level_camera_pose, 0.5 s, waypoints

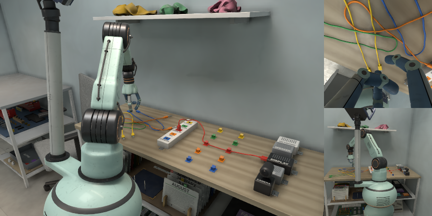R -192 501 1244, 2 99 -10, 86 -7 -50, 36, tips 0 28 102, 21 12 147, -21 12 146. Base. Camera 622, -1 37 93, 100 3 0
R452625561502599490586493450036t500500500i500500500m500500500 B500500500

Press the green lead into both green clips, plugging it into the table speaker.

R418624576453587514582549470036
